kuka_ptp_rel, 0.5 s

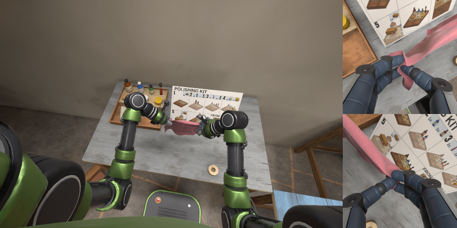R joints -8 -3 121 33 -111 44, 493 -91 274, 58 19 -79, 72 -57 39, 0, tips 0 -15 143, 12 -4 143, -12 -5 144. L joints -1 0 116 53 -110 69, 488 94 273, 37 -28 -89, -56 -83 3, 0, tips 0 10 144, 12 -2 145, -12 -1 146. Torso joints 786. Base. Camera 101 11 977, 52 8 -85, 16 -99 0

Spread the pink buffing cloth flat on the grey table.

R: PTP_REL {A1 3.38, A2 7.77, A3 -11.21, A4 6.01, A5 -0.14, A6 0.21}
L: PTP_REL {A1 -0.46, A2 6.97, A3 -9.53, A4 -2.18, A5 -0.36, A6 -4.00}
